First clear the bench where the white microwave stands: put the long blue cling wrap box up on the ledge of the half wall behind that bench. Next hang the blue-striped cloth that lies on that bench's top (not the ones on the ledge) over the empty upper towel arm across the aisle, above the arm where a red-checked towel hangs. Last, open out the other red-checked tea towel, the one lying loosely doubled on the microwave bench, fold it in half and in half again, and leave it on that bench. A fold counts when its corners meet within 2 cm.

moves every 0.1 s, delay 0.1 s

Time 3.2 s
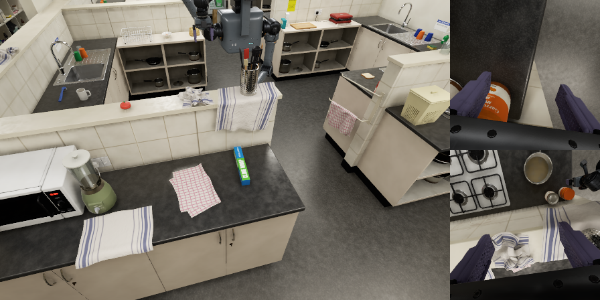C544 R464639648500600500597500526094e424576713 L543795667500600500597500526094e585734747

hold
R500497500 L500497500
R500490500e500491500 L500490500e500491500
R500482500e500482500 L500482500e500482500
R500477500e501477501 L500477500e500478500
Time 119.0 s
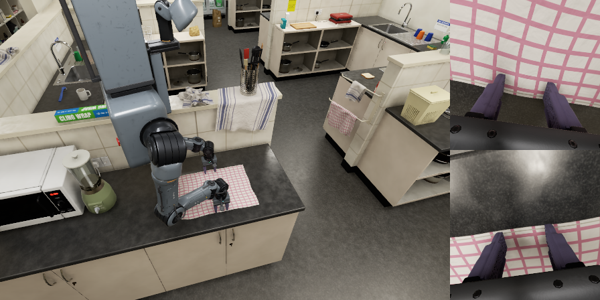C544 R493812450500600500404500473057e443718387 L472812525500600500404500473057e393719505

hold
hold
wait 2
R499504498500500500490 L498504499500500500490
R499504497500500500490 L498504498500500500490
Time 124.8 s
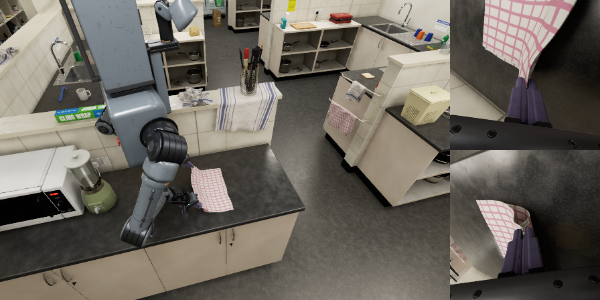C544 R460798444549583526418554482003e420705359 L440798518553583520421556475003e340697508

R466524492496501498500 L466524492499503499500
R467522492496502497500 L467522492499503499500
R472518494497502497500 L472518494499503499500
R479513495497501498500 L479514495499503500500
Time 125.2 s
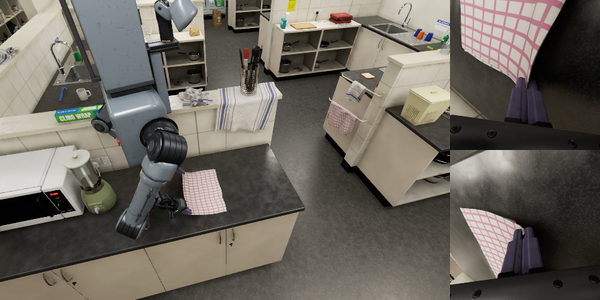C544 R446808440553582521420557481003e413705367 L426808515555582516421557478003e337694507

R491507497 L491508497
R498502499 L498502499
hold
hold
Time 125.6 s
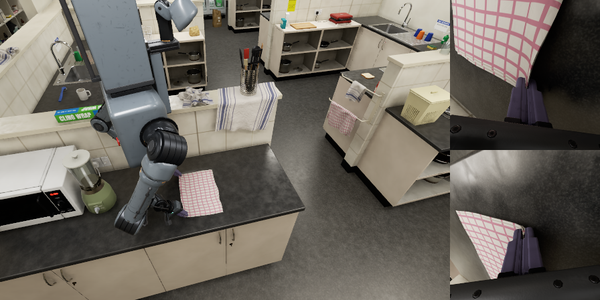C544 R444809439554582520420557480003e412705369 L424810514555582515421557479003e337694507

R501500500500500500505 L501499500500500500505
R503499500500500500509 L502499501500500499509
R504498501 L503498501
R503498501500500500508 L503498501500500500515
R502498501 L503498501
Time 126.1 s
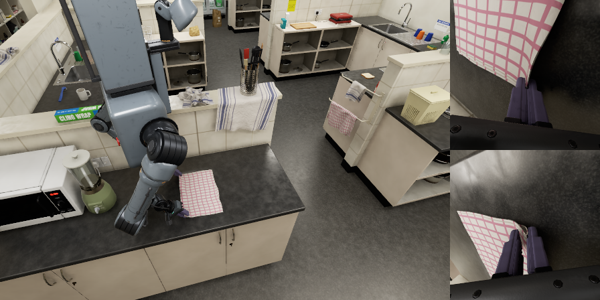C544 R444809440554582520420557480012e413705369 L424809514556582515421558479003e337694507

R501497500 L502497500
R494493498 L495493499
R487489497 L486489497
R482487496 L481487496
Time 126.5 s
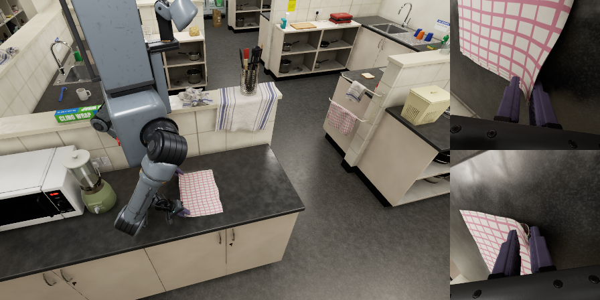C544 R444807439554582520420557481018e411704367 L424806514556582515421558479018e334691508

R482486496 L483486496500500501500
R486482496499500503500 L487482496499500503500
R490478498498500507500 L490479497498500506500e488483511
R498475500497500511500 L498476499497500511500e492486514
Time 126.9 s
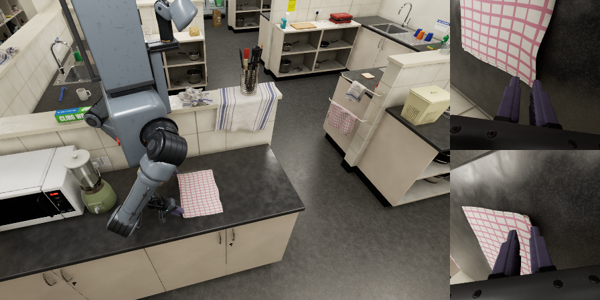C544 R436799437551584519418554480018e407699362 L417799512553584514419554478018e328684510

R506474502497500514505 L506474499497499514505e498493513
R520478502496498514500 L518477495496498515500e506507506
R532484504495496513510 L528484490495496514510e515522496
R543492505495495511500 L537492487496495511500e524533486
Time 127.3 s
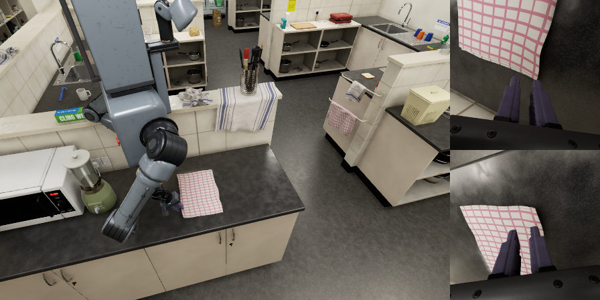C544 R441789438532594514410535475018e409700359 L421789511534594509410535474018e331686512

R547500505496494508516 L540499484497494509516e532538481
R548504504496493507500 L542503483497494508500e537538481
R548504505496493507506 L542504483497494507506e541536484
R549503506496493506500 L542504483497493507500e544533488
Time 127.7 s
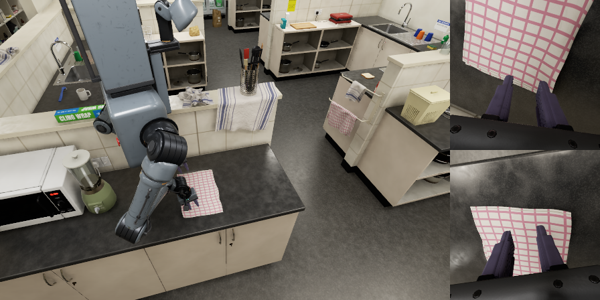C544 R462789441519598510409521465040e421708364 L439789504520598507409521464041e346702505

R548503505496494506506 L541504482497493507506
R548503505496494506500 L542503483497494507500
R547504505496493507505 L541503483497494507505
R546503505496494506500 L539503484497494507500
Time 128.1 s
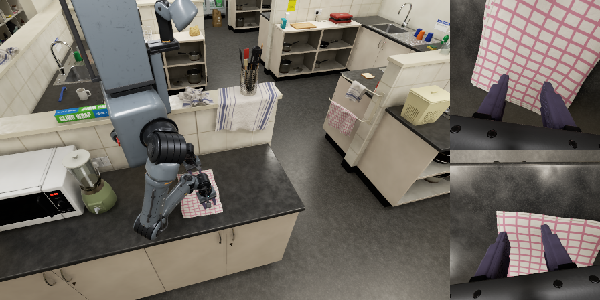C544 R481790443510599506411512456046e430713370 L455790497511599504411511455047e362712502

R541502505496495505503 L536502485497494506500
R532502504497496504500 L528502488498496504500
R523502502498497503500 L519501491499497503500
R510501501500498502500 L508501496
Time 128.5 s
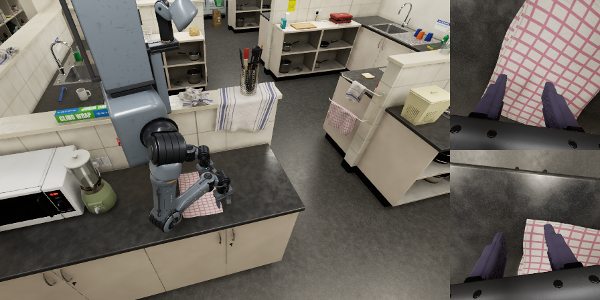C544 R500791445501600500415501448054e442718382 L472791491501600501415501448052e384718497

R503500500 L503500499500500500503
R499500500 L499500500500500500500
hold
hold
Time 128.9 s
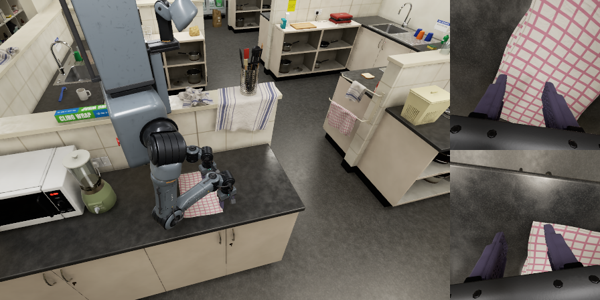C544 R501791446500600500415500447054e442718383 L473791490500600500415500447052e385718497

hold
hold
hold
B501500502
B502498507
